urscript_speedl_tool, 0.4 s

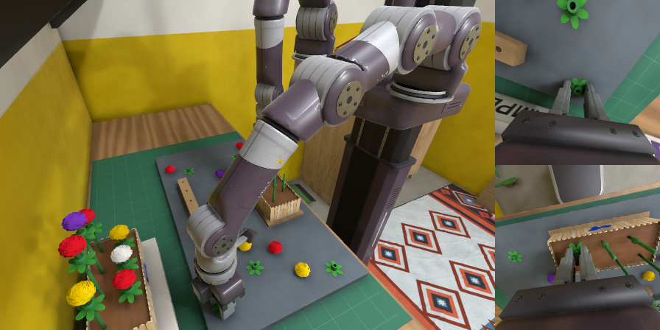R 57 455 678, -1 100 0, 42 0 -91, 14. L -52 529 270, 1 100 1, 63 0 -77, 28. Base. Camera 564, 0 57 82, 100 0 0

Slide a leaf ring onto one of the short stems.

speedl(in_tool([-0.001, -0.001, -0.001, 0.00, 0.00, 0.00]), a=5) # right
rq_move(178) # right
speedl(in_tool([0.000, 0.000, 0.000, -0.02, 0.00, 0.00]), a=5) # left
rq_move(255) # left
set_base([0.000, 0.000, 0.000])
